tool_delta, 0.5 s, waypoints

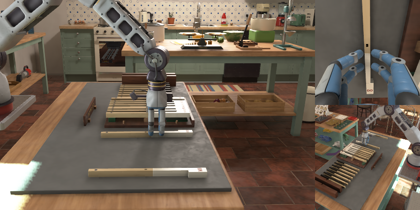R -1 428 1037, -1 100 0, -4 0 100, 17, tips 18 -16 146, 18 17 147, -18 17 147, -18 -16 146. Base. Camera 1286, 0 31 95, 100 -1 0

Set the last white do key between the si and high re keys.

R500500504500500500491t500504500i500494500m500495500r500505500 B500500500
